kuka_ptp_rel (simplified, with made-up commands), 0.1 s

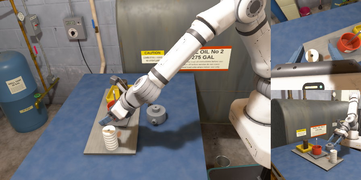R joints -17 28 101 -73 32 -80, 722 81 164, 68 -32 -66, -42 -91 1, 71. Torso joints 472. Camera 592 709 679, 2 -84 -55, -99 4 -9

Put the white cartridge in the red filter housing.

PTP_REL {A1 -0.15, A2 0.56, A3 0.57, A4 -2.24, A5 -0.62, A6 2.06}
